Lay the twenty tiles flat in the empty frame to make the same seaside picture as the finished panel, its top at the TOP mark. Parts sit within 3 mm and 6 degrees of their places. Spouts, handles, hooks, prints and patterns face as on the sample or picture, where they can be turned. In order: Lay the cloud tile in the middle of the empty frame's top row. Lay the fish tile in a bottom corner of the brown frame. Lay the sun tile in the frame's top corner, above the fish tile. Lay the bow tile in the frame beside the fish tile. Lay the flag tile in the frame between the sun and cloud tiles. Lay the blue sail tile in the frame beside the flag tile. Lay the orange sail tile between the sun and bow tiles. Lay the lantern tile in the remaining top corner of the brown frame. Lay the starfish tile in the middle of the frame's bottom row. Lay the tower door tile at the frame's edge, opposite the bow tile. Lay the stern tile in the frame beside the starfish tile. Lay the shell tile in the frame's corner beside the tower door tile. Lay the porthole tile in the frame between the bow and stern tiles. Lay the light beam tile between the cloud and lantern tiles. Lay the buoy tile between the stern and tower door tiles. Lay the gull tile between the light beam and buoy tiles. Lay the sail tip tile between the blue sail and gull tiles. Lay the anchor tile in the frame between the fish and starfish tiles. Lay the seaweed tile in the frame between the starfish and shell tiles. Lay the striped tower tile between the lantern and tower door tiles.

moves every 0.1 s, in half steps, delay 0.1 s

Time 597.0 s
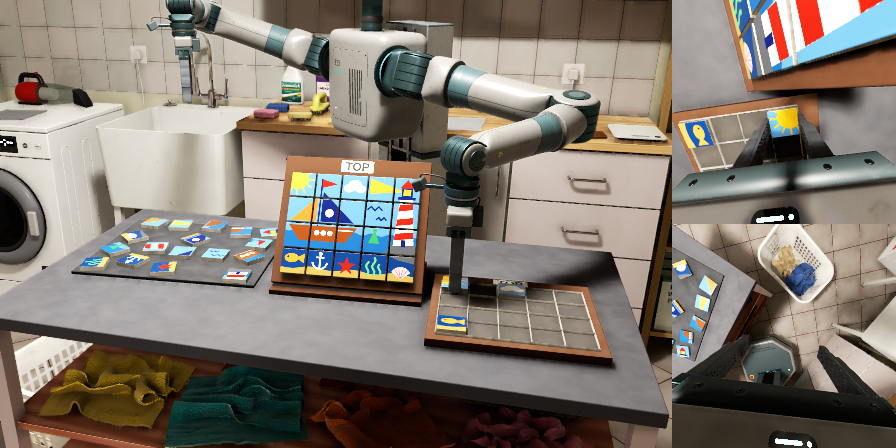C520 R392579732500600500482500598128e394525816 L564644555500600500520500598051e631566605

hold
hold
hold
hold
L500484503
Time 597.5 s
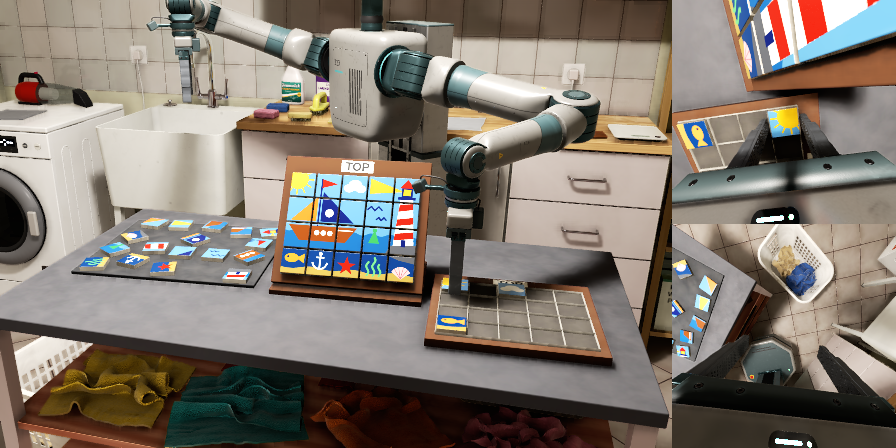C520 R392579732500600500482500598128e394525816 L564645554500600500520500598060e631566605

L500470500
L499462476
L497462446
L487468413e452488452
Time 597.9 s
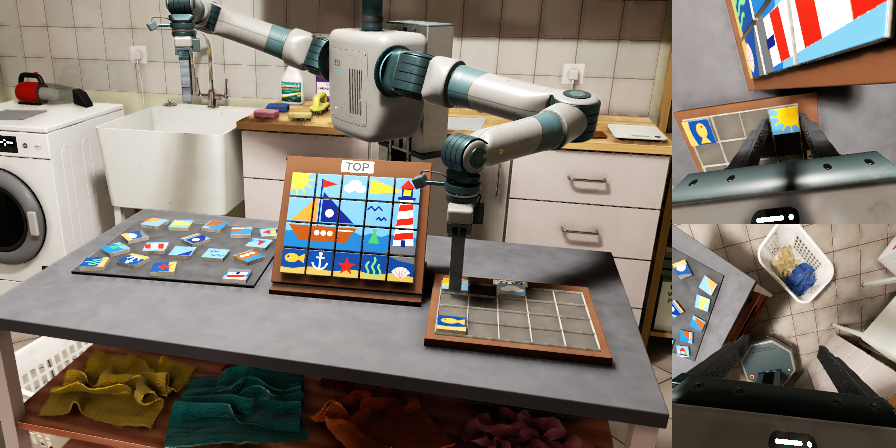C520 R392579733500600500482500598128e394525816 L564641554500600500520500598060e631566605

L473474392
L451478382
L427482386498502499500
L396484405
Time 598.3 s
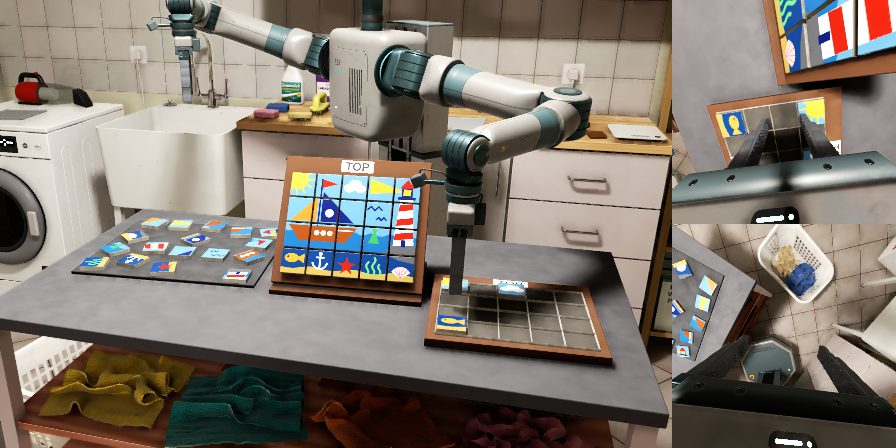C520 R392579732500600500482500598128e394525816 L560637538500600501520499598060e621563596

L375486432
L359488462
L352490487
L350492509
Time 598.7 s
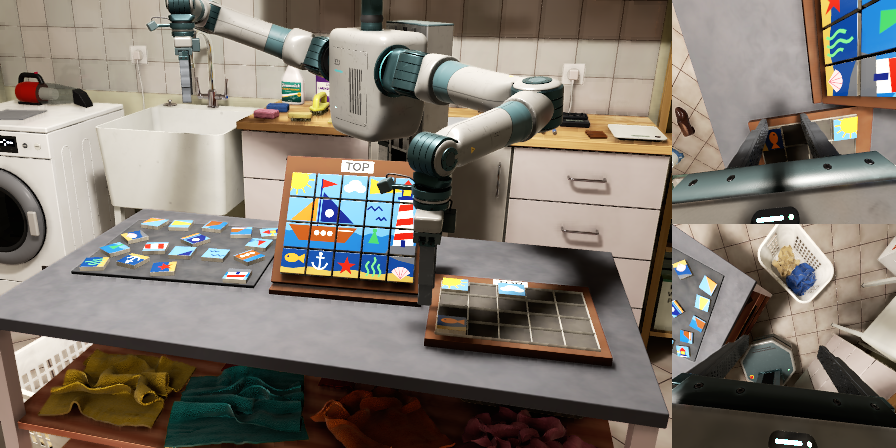C520 R392579732500600500482500598128e394525817 L542635524501600501521499598060e602555583

L350494522
L351494530499502502500
L352494533
L352494536e385482475
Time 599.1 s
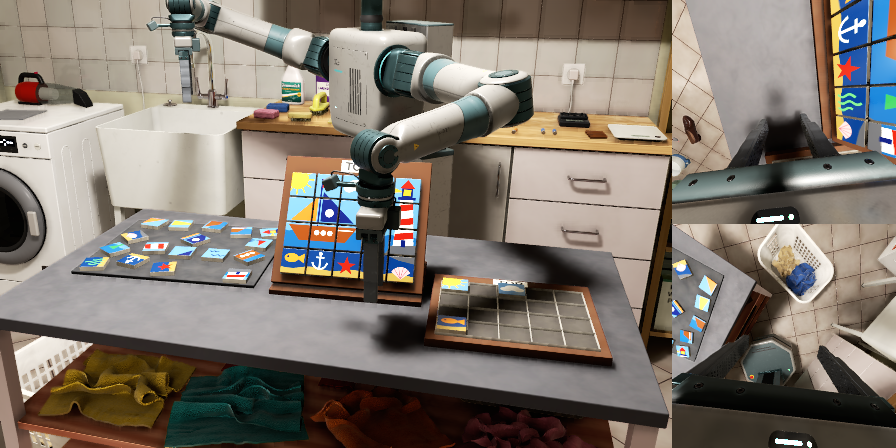C520 R392579732500600500482500598128e394525817 L517634526501600500521499598060e584551576

L352494536e375480478
L353496534
L352494536
L354498540
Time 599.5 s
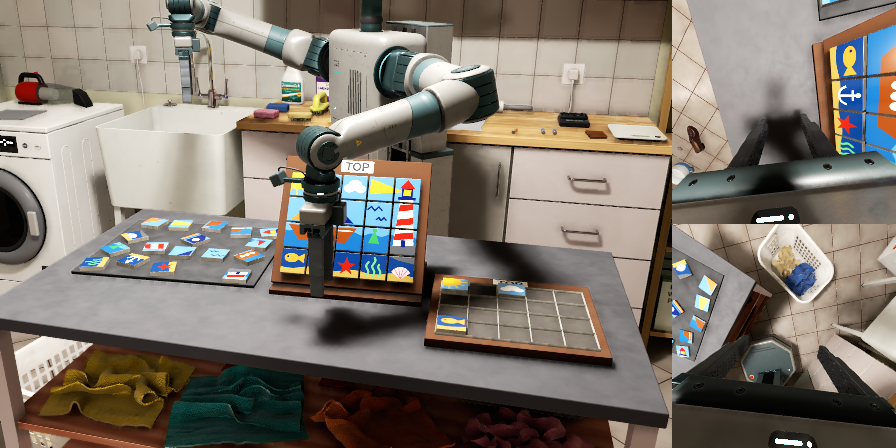C520 R392579732500600500482500598128e394525817 L493634531501600500521499598060e565548572

L354496546499502502500
L358498554e370496507
L364498566e378492513
L376498583
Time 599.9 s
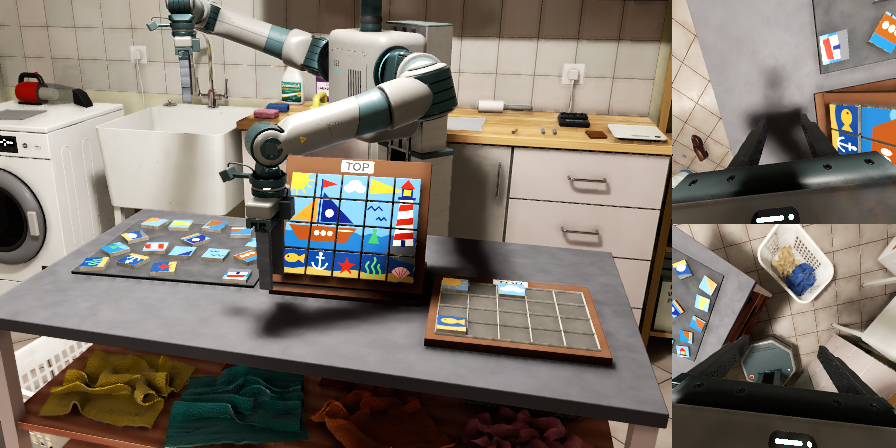C520 R392579732500600500482500598128e394525817 L469634538500600500522500598060e545548572

L389498598
L404498615
L420500628500502500500e435490518
L435500637e441486517
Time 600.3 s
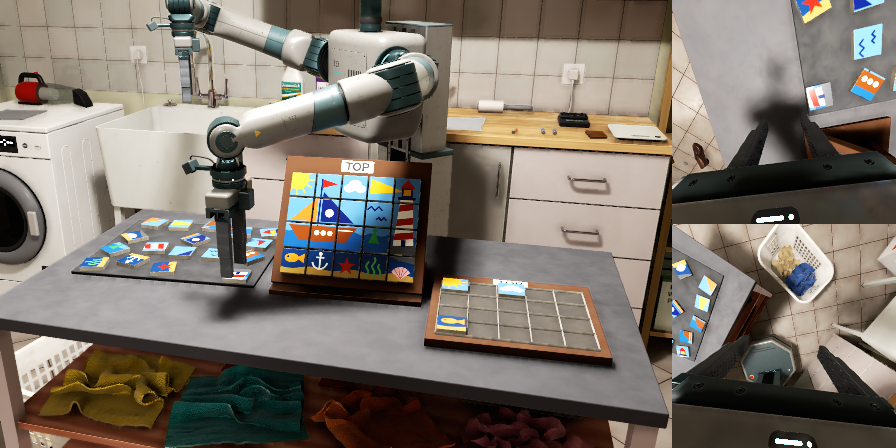C520 R392579733500600500482500598128e394525817 L449634552500600500522500598060e530546574

L444500642
L454500645
L460502647
L465502648502502501500e445490521
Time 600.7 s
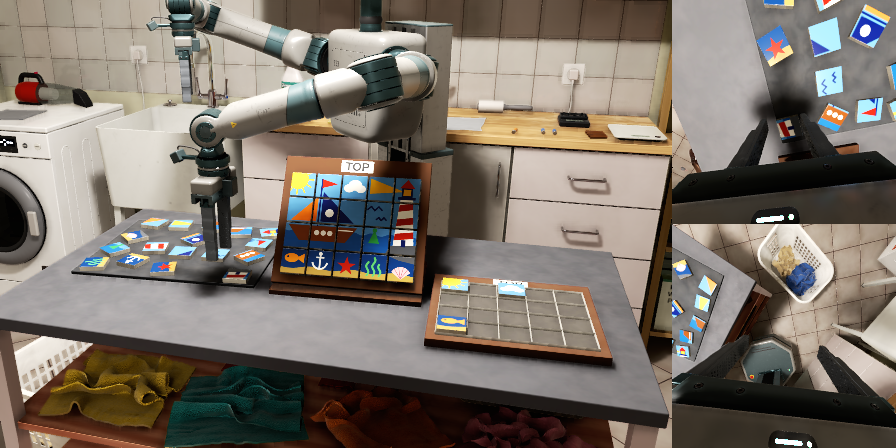C520 R392579733500600500482500598128e394525817 L439635575501600499523500597060e521544577

L466504649
L468504650
L469504649
L471504650e422496538
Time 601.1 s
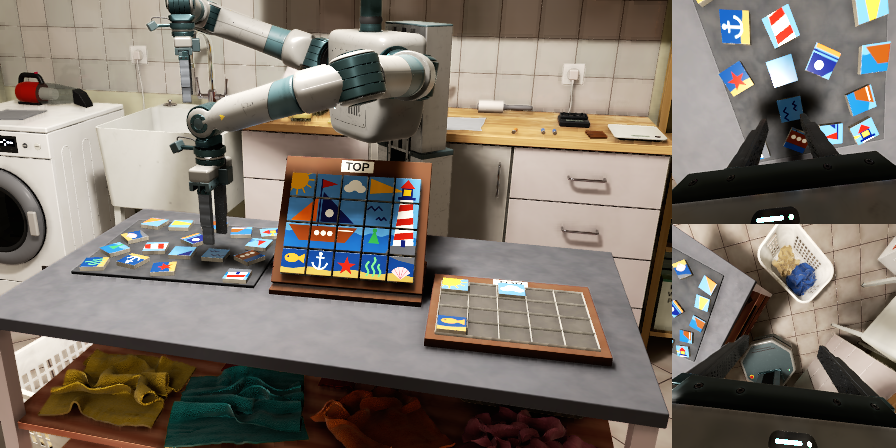C520 R392579733500600500482500598128e394525817 L433635599500600499524500597060e512542580

L472506649e417496544
L473508650e412498550
L474512645e411504555
L477514635502502501500e421506552
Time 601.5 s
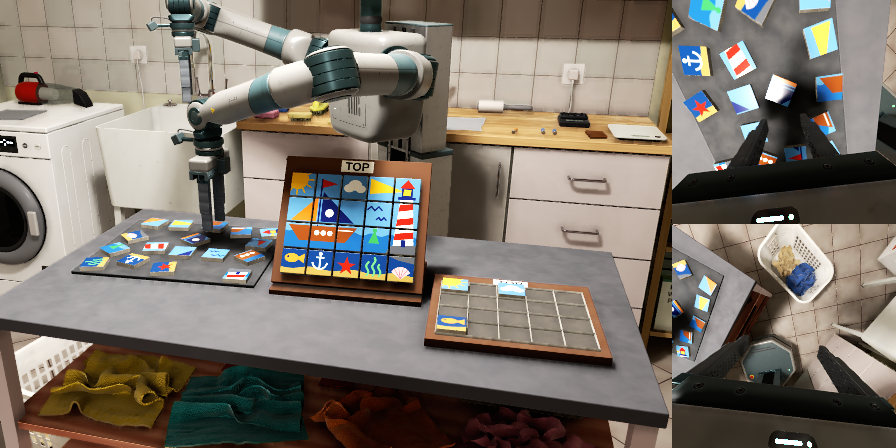C520 R392579733500600500482500598128e394525817 L428637623500600500524500597060e499541587

L481516615
L487516587
L491516559
L497512533
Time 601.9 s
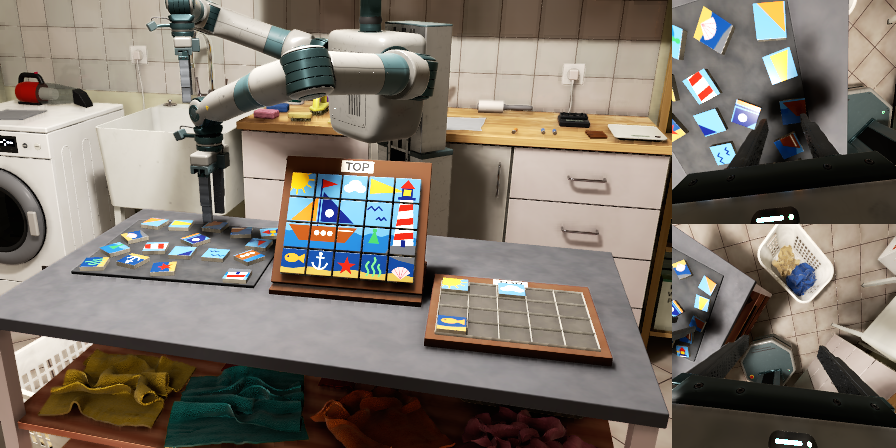C520 R392579733500600500482500598128e394525817 L424639643500600500524500597060e487542595

hold
hold
L502498501
hold
hold
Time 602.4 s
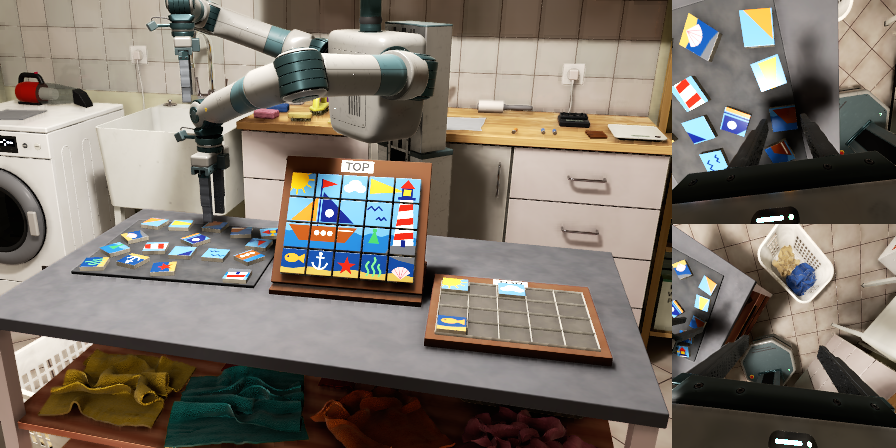C520 R392579733500600500482500598128e394525817 L423641648500600500524500597060e485543597

hold
hold
L504498498
hold
hold
L504500498
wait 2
L503510500
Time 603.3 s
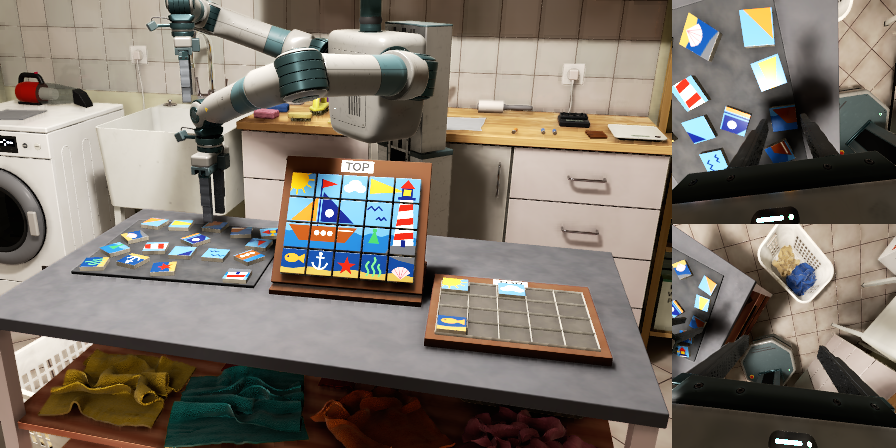C520 R392579733500600500482500598128e394525817 L423641647500600500524500597060e485544596

L503520500
L503528500500502500500
L501528498
L501522498
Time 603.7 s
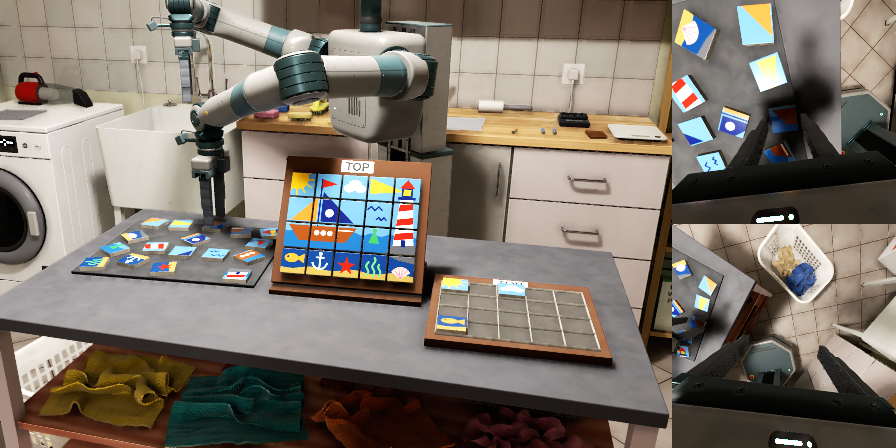C520 R392579733500600500482500598128e394525817 L423644647500600500525500597060e485545596

L501516498500500500500
L503510500
hold
hold
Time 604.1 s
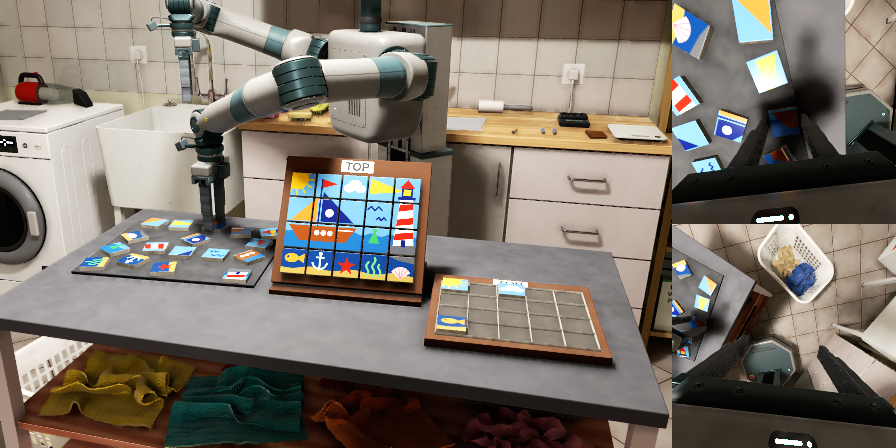C520 R392579733500600500482500598128e394525817 L423647647500600500525500597060e484548597

L503498500500500500484
hold
hold
hold
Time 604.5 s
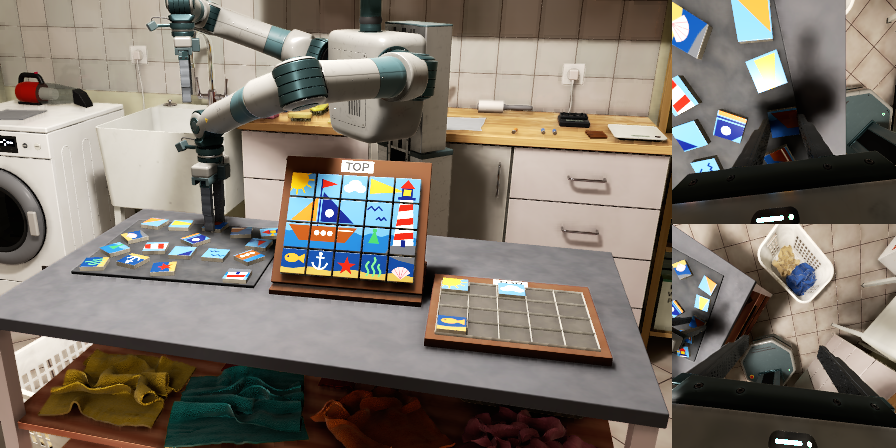C520 R392579733500600500482500598128e394525817 L423647647500600500525500597051e484548597

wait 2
L503482500500500500504
L504468495
L507458475500504500500e516474490
L512460449500510500500
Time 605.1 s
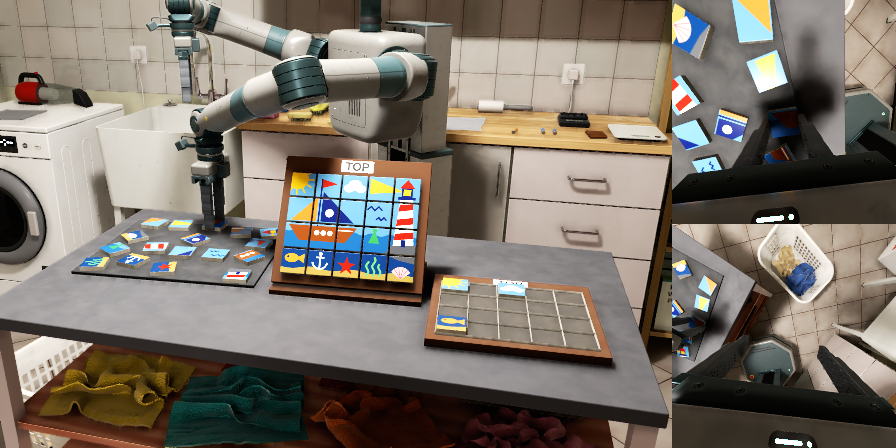C520 R392579733500600500482500598128e394525817 L423646647500600500525500597051e484547596

L520466416500518500500
L527474394500524500500
L532478375500526500500e575494450
L534482366500528500500e580496451
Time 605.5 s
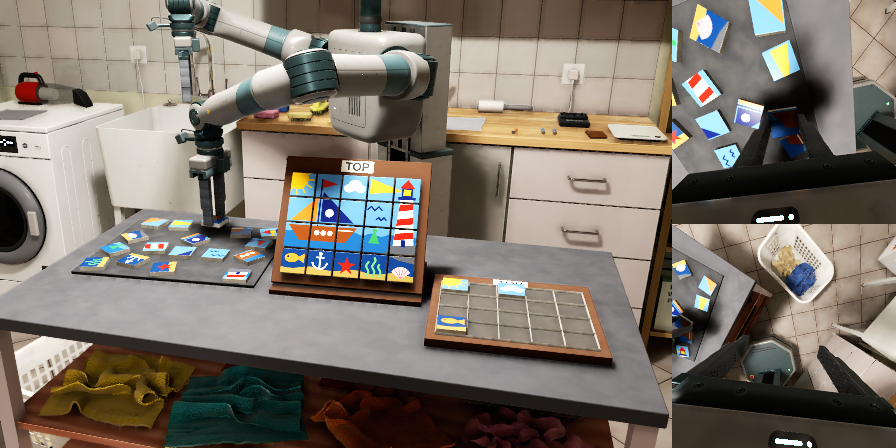C520 R392579733500600500482500598128e394525817 L426640636501600500533500594051e492543591

L535484362500528500500e579496455
L534488361500528500500
L532490360499528502500
L530490358499528502500
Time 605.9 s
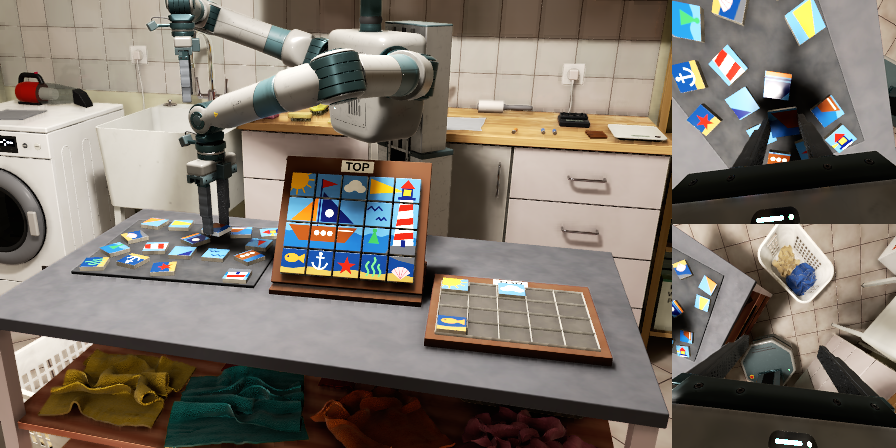C520 R392579733500600500482500598128e394525817 L430638617501600501546499589051e505543583

L528492359497528500500e554508477
L526492357498528499500e545510482
L526492357498528499500e537512486
L528494359500528500500e533514488
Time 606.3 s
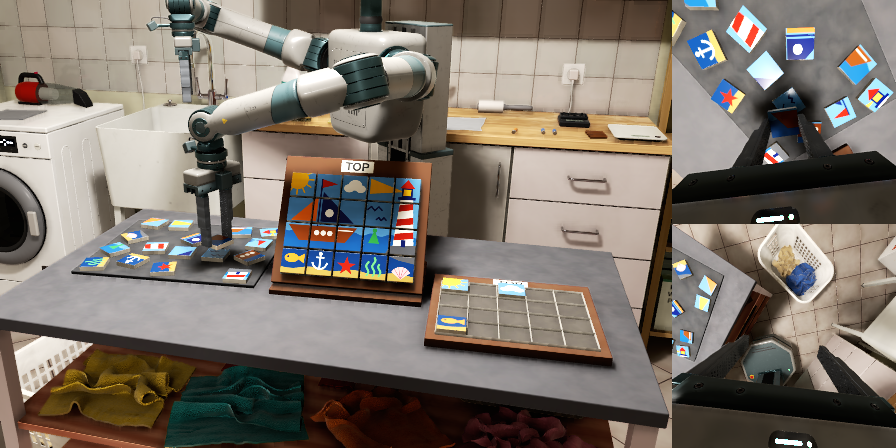C520 R392579733500600500482500598128e394525817 L435637591500600501561499579051e516544578

L534494361499528502500e530516488
L539494363499528502500e529514490
L551494367497528500500e536512490
L563494372497528500500e537514489
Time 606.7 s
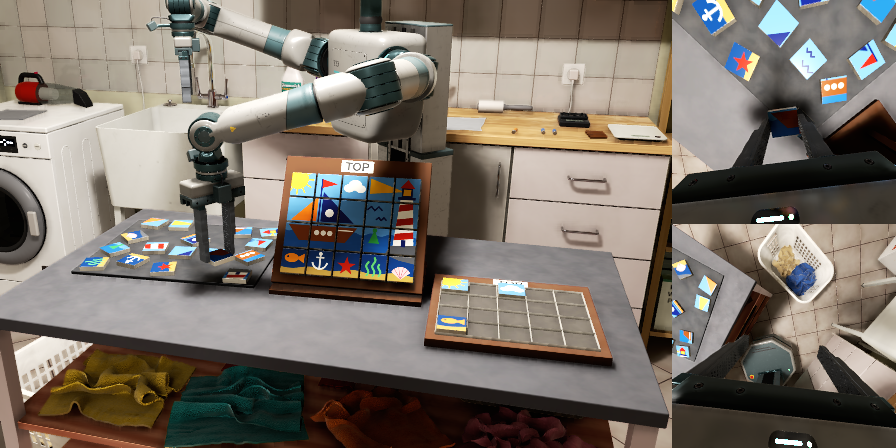C520 R392579733500600500482500598128e394525817 L440636568500600501573499569051e522546576

L579494381497528500500e548510487
L593494392499528502500
L607496406500528500500
L617496419500526500500
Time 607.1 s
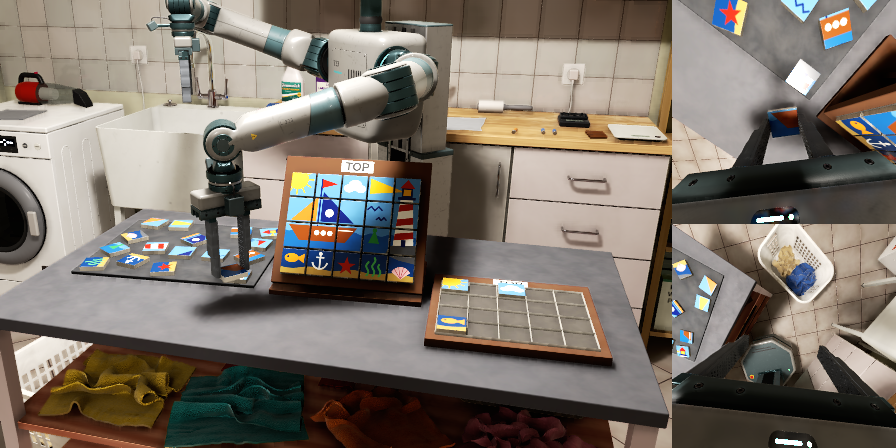C520 R392579733500600500482500598128e394525817 L452635548500600500583500556051e531548574

L628496435498526499500
L633498447498528499500e603500492
L638498461498528499500
L642498469500528500500
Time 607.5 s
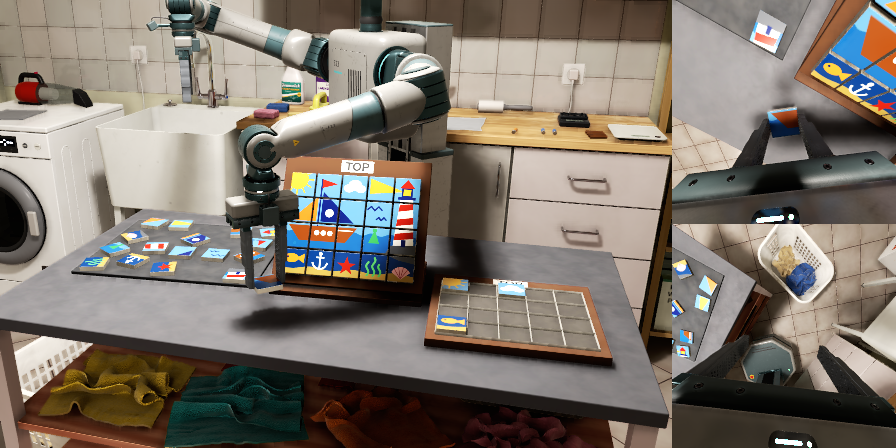C520 R392579733500600500482500598128e394525817 L471635535500600500590500543051e547549571

L643498478500528500500
L645498482500528500500
L643498483500528500500
L642498485501526498500
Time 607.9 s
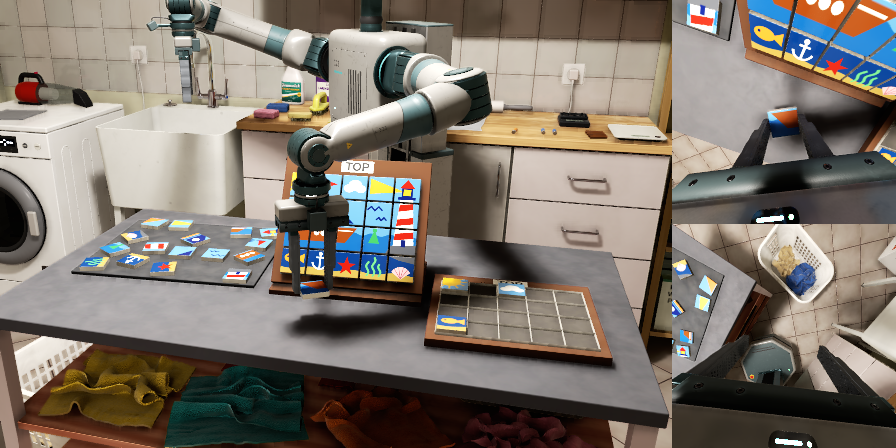C520 R392579733500600500482500598128e394525817 L494636530500600500596500528051e567550572

L643500483501526498500
L643500483501528498500
L643502480500528500500
L643502483500528500500
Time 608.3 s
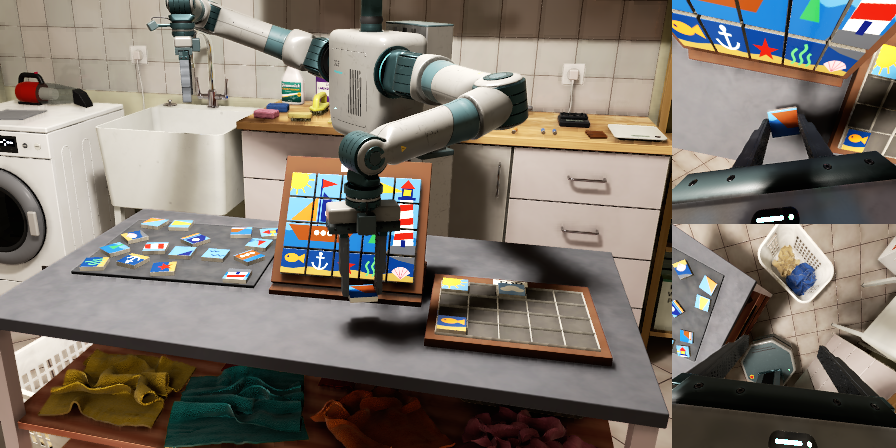C520 R392579732500600500482500598128e394525817 L518636527500600500599500513051e586553576

L644504489500528500500
L642504495498528499500
L628506502498528499500
L611508508498526499500e569518542
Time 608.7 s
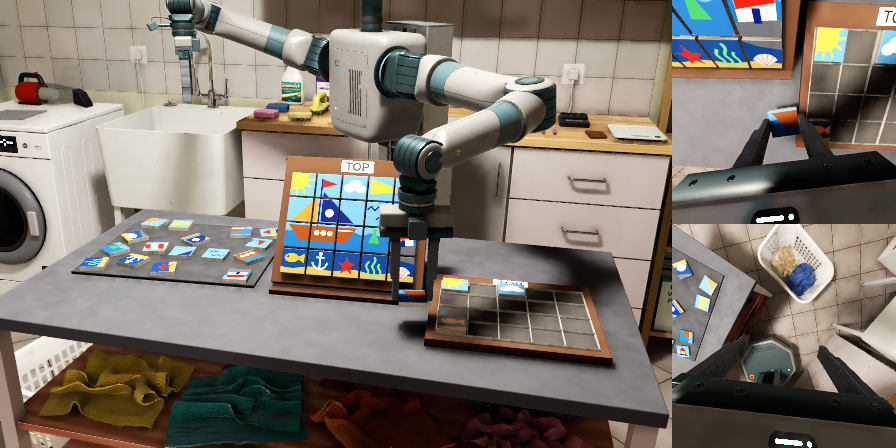C520 R393579732500600500482500598128e394525817 L541637525500600500600500497051e602556583

L583510514500522500500e551518532
L557510515500518500500e537516524
L533506510
hold
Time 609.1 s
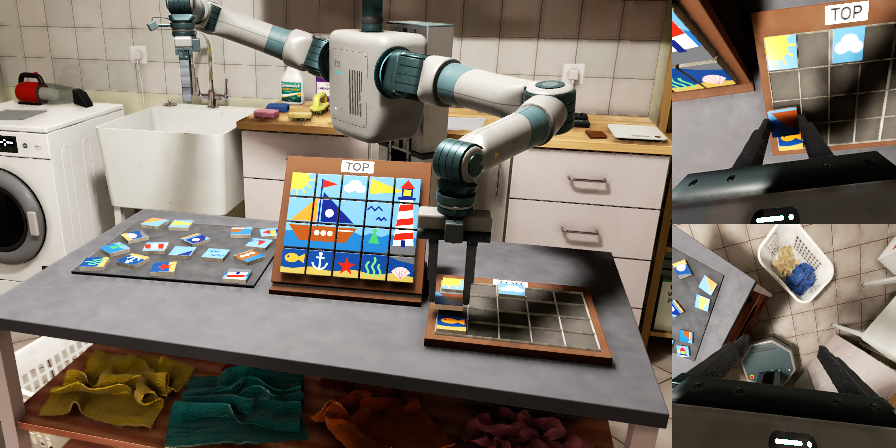C520 R393579733500600500482500598128e394525817 L557639526500600500599500483051e613559589

L505500504
hold
hold
hold
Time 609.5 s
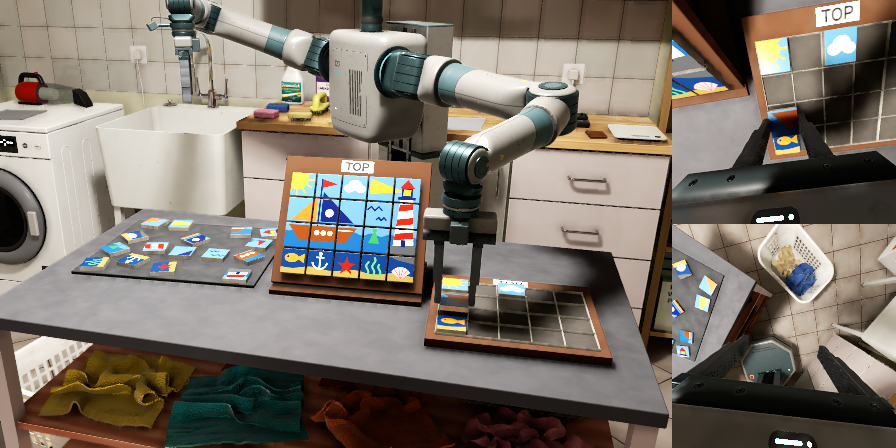C520 R392579732500600500482500598128e394525817 L558640527500600500598500481051e614559590

L500496503
hold
L499494504
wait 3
L499504504500502500500
L499512507
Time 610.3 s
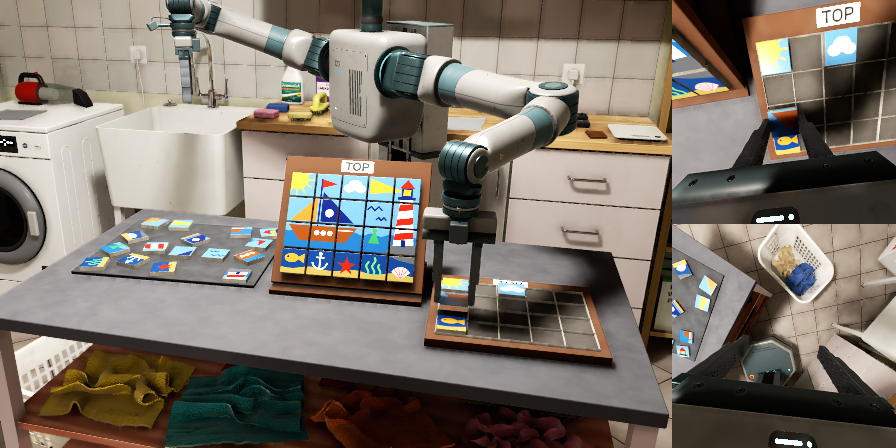C520 R392579732500600500482500598128e394525817 L558639527500600500598500481051e614559590

L499516507
L501518506
L500514503
L500512503
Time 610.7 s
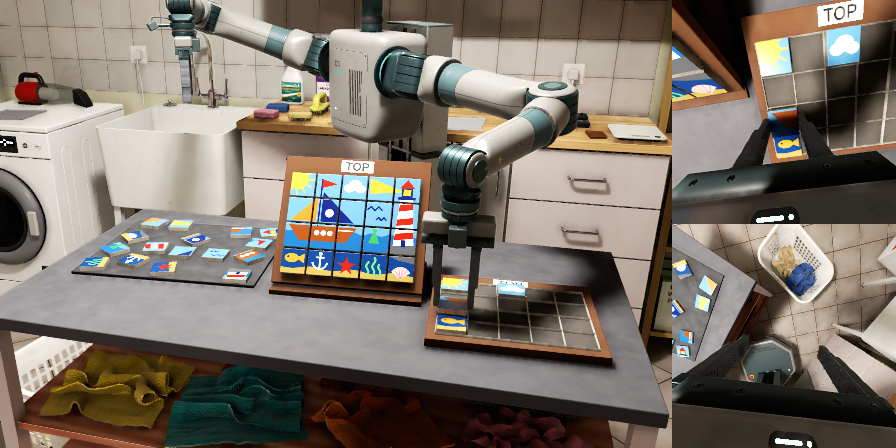C520 R392579732500600500482500598128e394525817 L558642527500600500598500480051e614559590

L499508502
L499504502500500500510
L500500503500500500509
hold
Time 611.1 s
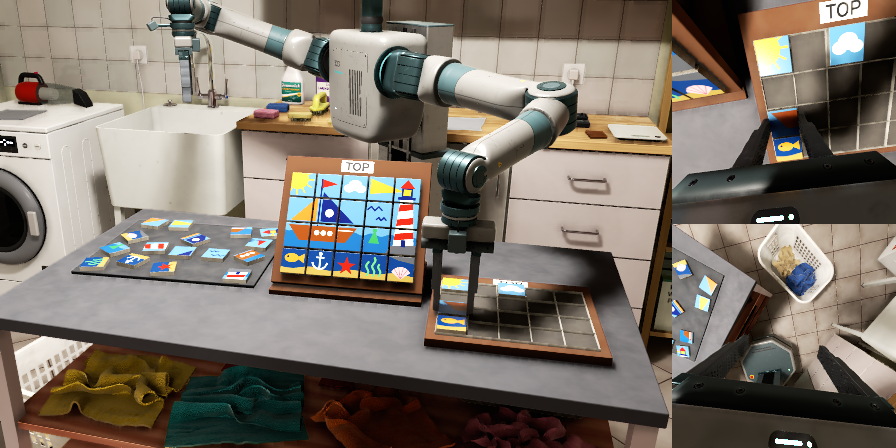C520 R392579732500600500482500598128e394525817 L558644527500600500598500480059e614559590

L502498501
hold
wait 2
L500484503
L496470502
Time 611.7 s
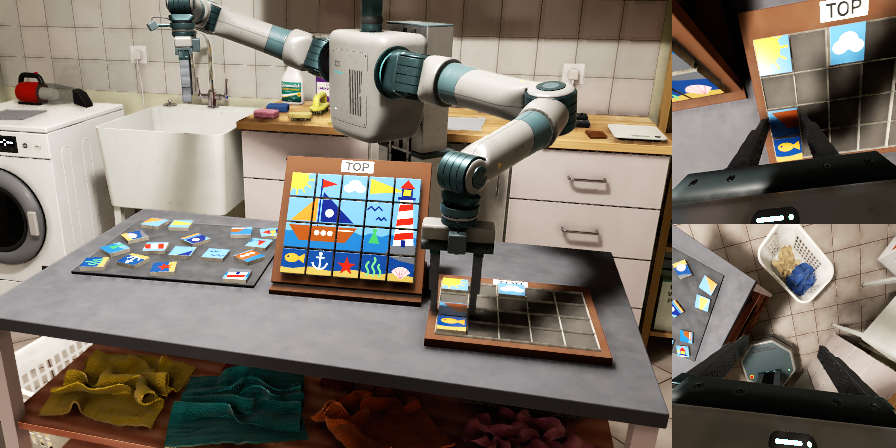C520 R392579732500600500482500598128e394525817 L558644527500600500598500480060e613559590

L477460497
L450460489
L417468488500502500500
L392474491
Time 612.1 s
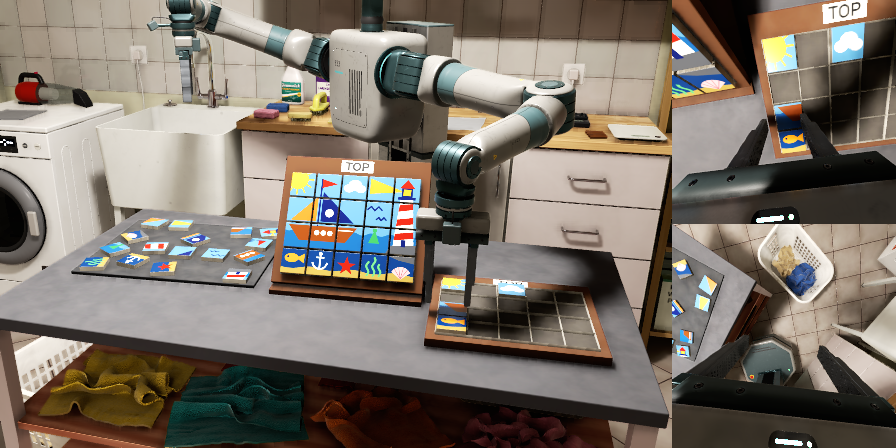C520 R393579733500600500482500598128e394525817 L554639526500600500598500480060e612559589

L374480505
L365482516
L361486525
Re500498497 L360486532e403476462
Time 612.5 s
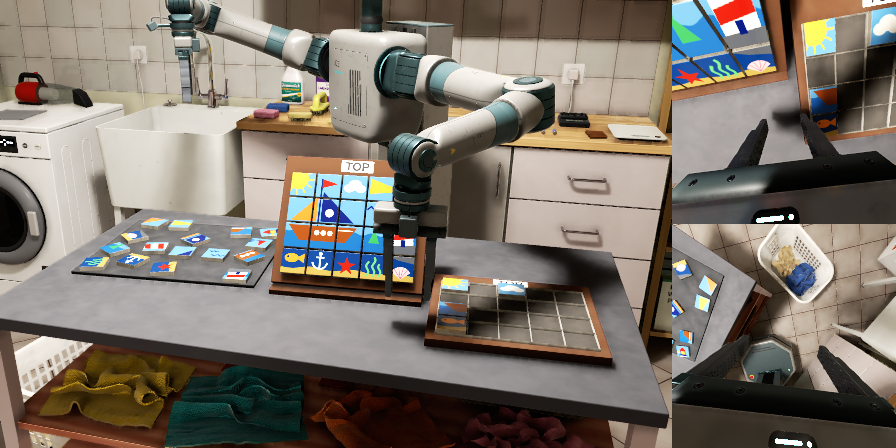C520 R392579732500600500482500598128e394525816 L534636526500600500598500480060e599556582

L360490535500502500500
L361490538
L361490538
L361492538
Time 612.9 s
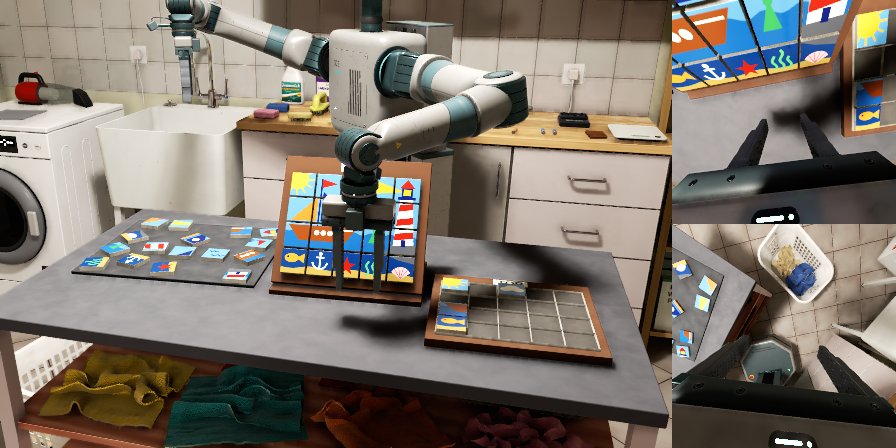C520 R392579732500600500482500598128e394525817 L510635531501600500598499479060e584552576

L361494538
L359494536499502502500e382486485
L361496538e373486489
L359496536e373486496
